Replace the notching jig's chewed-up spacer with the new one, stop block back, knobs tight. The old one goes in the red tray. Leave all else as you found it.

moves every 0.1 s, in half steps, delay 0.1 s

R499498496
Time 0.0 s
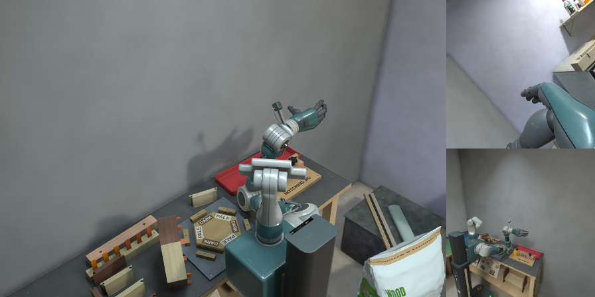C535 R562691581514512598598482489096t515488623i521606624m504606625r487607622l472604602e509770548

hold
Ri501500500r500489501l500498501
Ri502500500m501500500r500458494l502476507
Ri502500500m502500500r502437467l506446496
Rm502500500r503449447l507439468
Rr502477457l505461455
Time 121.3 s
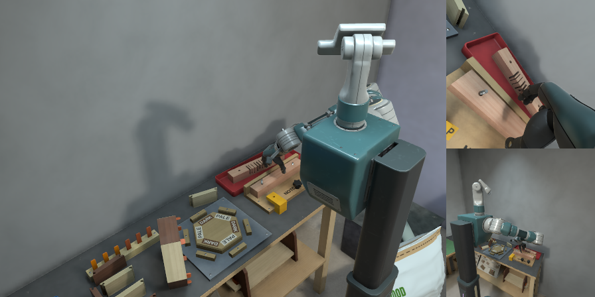C535 R535766588522597508425511566070t515505624i524590626m507590626r490540566l479539559e618686582

R497488462471454504500l500500501
R496490461470450503500l500500501
R494492462471450502500
R493496460476448498500
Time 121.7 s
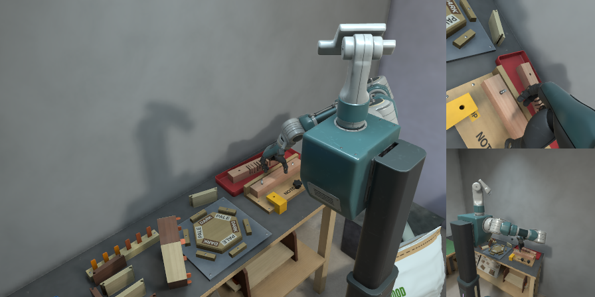C535 R534764580519598496407520532069t515505624i524589626m506589626r490540566l479539560e623680582

R493498458482444499500
R492498453487442502500
R497500452489442506500
R497500452494442509500e491492504
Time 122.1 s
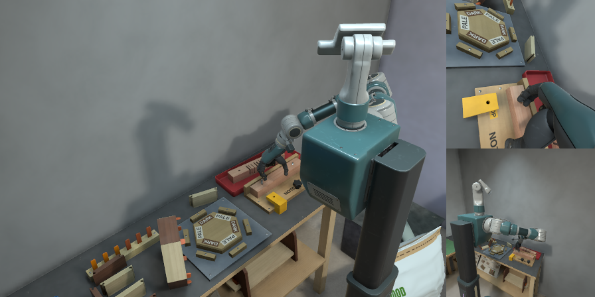C535 R533764572520598495402520496069t515505624i524589626m506589626r490540566l479539560e621678583

R498502454498444514500
R497502452499444518500
R500504453500446520500
R499504458499450518500
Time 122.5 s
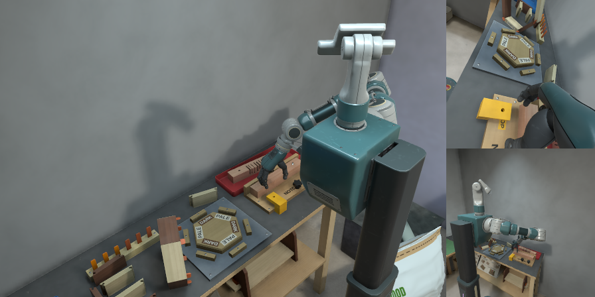C535 R532765563509600501410509458069t515505624i524589626m506589626r490540566l479539560e620678583

R499504466498456517500
R498512474497468512500
R498522481497478510500
R502534489
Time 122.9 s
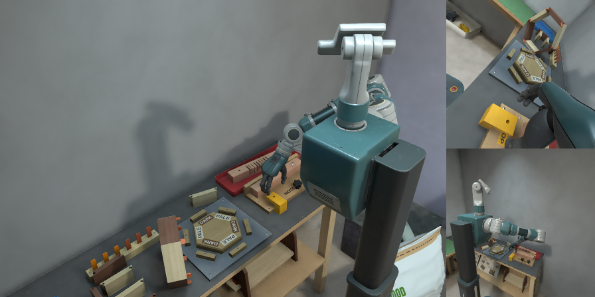C535 R531768558499600500423499437069t515505624i524589626m506589626r490540566l479539560e620682582

R501538494
R500526497
R500510497
hold
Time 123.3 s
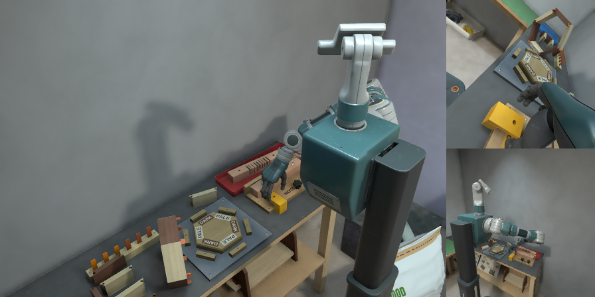C535 R531773558499600500423499437069t515505624i524589626m506589626r490540566l479539560e618684582

hold
R499508496500498500500t500506500i500497499m500495499
R499518496
R499522496t500506500i500496500m500495500
R500522497t500505500i500494500m500495500
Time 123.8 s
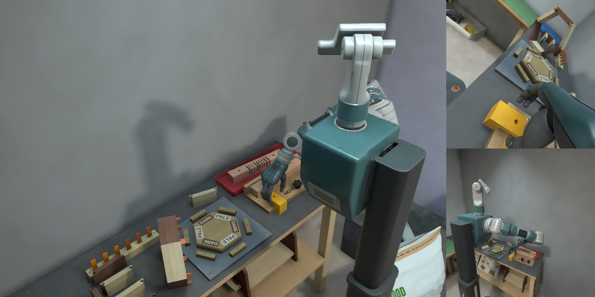C535 R531776557499600500423499436059t515510624i524586625m506584625r490540566l479539560e618686582

R500520497503498500500t500504500i500494500m500495500e490506500
R501518494t500504500i500495500m500495500
R499510496t500504500i500495500m500495500
Rt500504500i500495500m500495500
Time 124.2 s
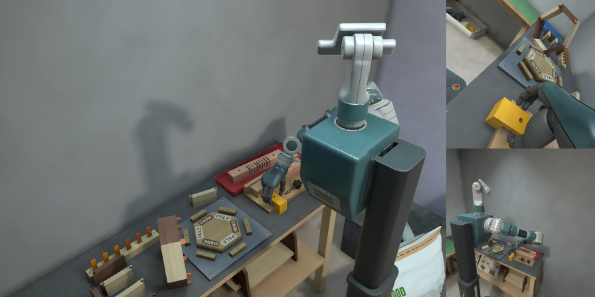C535 R531780557499600501424500435048t515515624i524579625m506577625r490540566l479539560e616687581

R500500497t500504500i500495500m500495500
Rt500504500i500495500m500496500
Rt500504500i500495500m500496500
Rt500499500i500495500m500501500
